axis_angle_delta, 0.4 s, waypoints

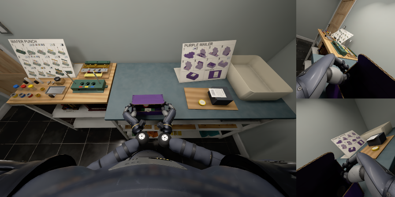R 448 -102 970, 89 36 -28, 43 -86 27, 0, tips 18 38 125, 26 56 127, 6 50 124, -10 43 56, -22 42 51. L 441 101 967, 96 -15 -25, -19 -97 -14, 0, tips 14 -39 124, 25 -54 126, 6 -51 125, -10 -43 56, -22 -42 51. Base. Head 0 57. Camera 119 0 1547, 54 0 -84, 0 -100 0

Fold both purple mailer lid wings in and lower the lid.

right position: 0.1 0.1 -0.3; rotation: -0.42 0.41 0.81 1.2; gripper: 0.3; thumb: 0.0 -0.2 0.0; index: 0.0 0.2 0.0; middle: 0.0 0.2 0.0; ring: 0.0 0.0 0.0; little: 0.1 0.0 0.0
left position: 0.1 -0.2 -0.2; rotation: 0.26 0.73 -0.63 0.7; thumb: -0.2 -1.2 -0.4; index: -0.3 0.9 -0.3; middle: 0.0 0.4 -0.1; ring: 0.0 0.1 0.0; little: 0.1 0.0 0.1
base: 0.0 0.0 0.0
